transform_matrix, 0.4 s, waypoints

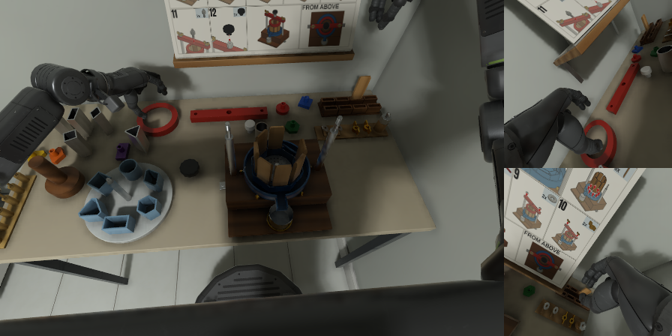R 602 -327 342, -6 12 -99, 100 0 -6, 17, tips 15 31 124, 23 63 125, 6 62 125, -10 41 66, -22 39 59. L 588 229 150, 21 -15 -97, -79 56 -25, 70, tips 15 -4 124, 23 -89 125, 6 -89 125, -10 -41 65, -22 -39 59. Base. Head -4 57. Camera 76 -5 624, 51 -4 -86, -8 -100 0
right matrix: 0.006 0.998 -0.057 0.602 0.992 0.001 0.123 -0.327 0.123 -0.057 -0.991 0.342; gripper: 0.017; thumb: 0.015 0.031 0.124; index: 0.023 0.063 0.125; middle: 0.006 0.062 0.125; ring: -0.010 0.041 0.066; little: -0.022 0.039 0.059
left matrix: -0.576 -0.790 0.209 0.588 -0.818 0.557 -0.146 0.229 -0.001 -0.255 -0.967 0.150; gripper: 0.070; thumb: 0.015 -0.004 0.124; index: 0.023 -0.089 0.125; middle: 0.006 -0.089 0.125; ring: -0.010 -0.041 0.065; little: -0.022 -0.039 0.059
base: 0.000 0.000 0.000
head: -0.076 1.001

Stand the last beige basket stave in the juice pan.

right matrix: -0.012 0.999 -0.033 0.664 0.998 0.014 0.053 -0.397 0.054 -0.032 -0.998 0.223; little: -0.021 0.039 0.060
left matrix: -0.576 -0.790 0.209 0.588 -0.817 0.557 -0.146 0.229 -0.001 -0.255 -0.967 0.151; thumb: 0.015 -0.005 0.124
